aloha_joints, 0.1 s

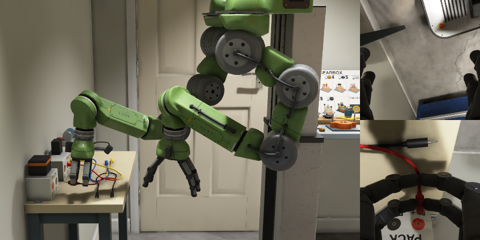R joints -25 21 13 81 127 138 59, 541 17 42, 11 5 -99, -7 100 4, 0, tips 18 -7 132, 18 6 132, -18 11 131, -18 -12 131. L joints -21 -61 61 117 124 148 121, 257 114 76, 4 -9 -100, -93 35 -7, 126, tips 18 74 147, 18 -74 147, -18 -74 147, -18 74 147. Torso joints 665. Base. Camera 281 1348 550, -4 -97 -22, -100 4 1
[-0.360, -1.065, 1.061, 2.041, 2.163, 2.587, 2.117, 1.00, 0.018, 0.074, 0.147, 0.018, -0.074, 0.147, -0.018, -0.074, 0.147, -0.018, 0.074, 0.147, -0.439, 0.371, 0.222, 1.417, 2.217, 2.414, 1.023, 0.00, 0.018, -0.007, 0.132, 0.018, 0.006, 0.132, -0.018, 0.011, 0.131, -0.018, -0.012, 0.131, 0.665, 0.000, 0.000, 0.000]

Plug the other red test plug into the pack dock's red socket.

[-0.360, -1.066, 1.060, 2.044, 2.163, 2.587, 2.118, 1.00, 0.018, 0.074, 0.147, 0.018, -0.074, 0.147, -0.018, -0.074, 0.147, -0.018, 0.074, 0.147, -0.440, 0.493, 0.187, 1.251, 2.171, 2.479, 1.072, 0.00, 0.018, 0.010, 0.119, 0.018, -0.020, 0.111, -0.018, -0.013, 0.113, -0.018, 0.012, 0.113, 0.665, 0.000, 0.000, 0.000]
